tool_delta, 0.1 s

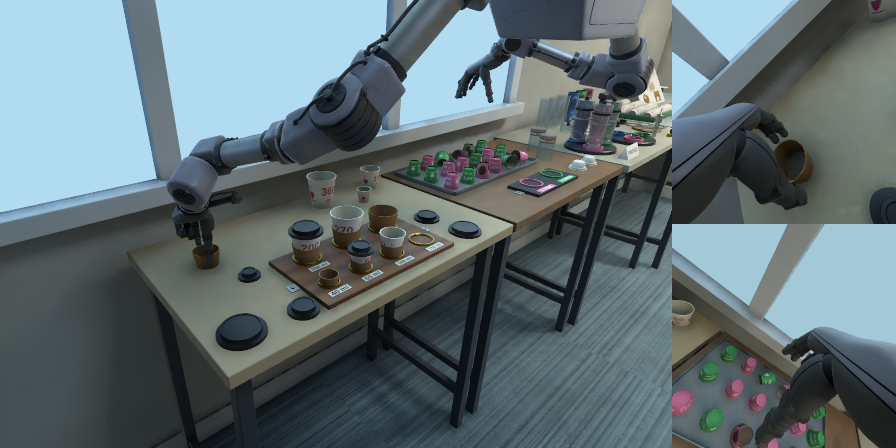R 449 235 1433, 0 100 0, -64 0 77, 96, tips 15 -12 123, 26 105 124, 5 106 125, -16 106 122, -40 102 103. L -297 472 851, 1 100 0, 42 0 -91, 75, tips 15 -1 124, 25 -92 126, 5 -91 125, -11 -40 66, -27 -38 59. Base. Camera 514, 0 44 90, 100 0 0

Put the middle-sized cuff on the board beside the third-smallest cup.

R500500500 L500500506500500500482t500489500i499510500m500511500r500500500l500500500
